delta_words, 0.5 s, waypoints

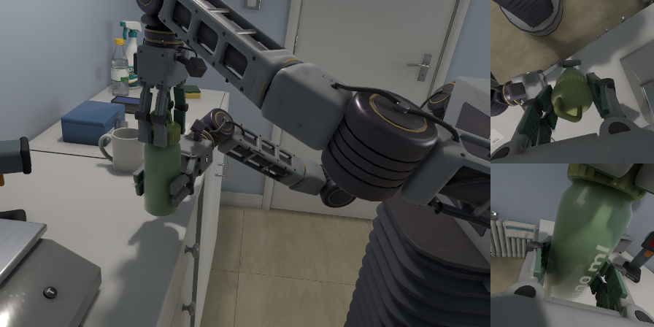R -125 377 667, -37 21 -90, -92 0 38, 66. L -121 264 678, 0 100 0, -30 0 -95, 60. Camera 481, 4 42 91, 99 -10 0

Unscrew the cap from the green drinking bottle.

R right 1 near 1 cw 4 close 14 L tipaway 1 ccw 46 close 12
